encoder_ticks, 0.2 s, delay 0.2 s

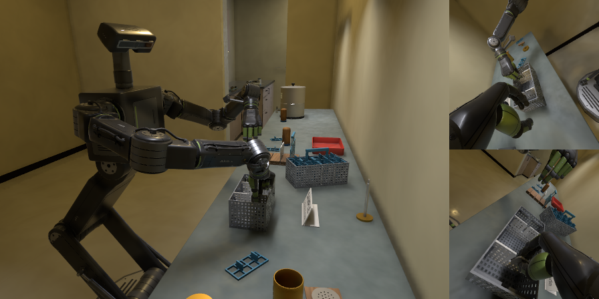R joints 83 31 -95 77 118 -55 -56, 519 -62 86, -1 3 -100, 1 100 3, 0, tips 15 39 124, 24 53 125, 6 53 125, -10 43 56, -22 42 51. L joints 53 47 -32 107 92 -92 -29, 438 186 204, -1 0 -100, -22 97 0, 25, tips 15 -27 124, 23 -66 125, 7 -67 125, -10 -40 66, -21 -39 60. Torso joints 388. Base. Camera 673 -960 530, -27 92 -29, 96 27 -3
2995,2405,963,2928,3392,1427,1416,0,15,39,124,24,53,125,6,53,125,-10,43,56,-22,42,51,2653,2578,1688,3265,3096,1002,1724,25,15,-27,124,23,-66,125,7,-67,125,-10,-40,66,-21,-39,60,388,0,0,2048

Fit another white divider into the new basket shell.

2985,2404,964,2924,3387,1433,1410,0,17,52,119,22,46,122,6,46,121,-10,43,56,-22,42,51,2653,2578,1688,3265,3096,1002,1724,24,15,-27,124,23,-66,125,7,-67,125,-10,-41,65,-21,-39,60,388,0,0,2048
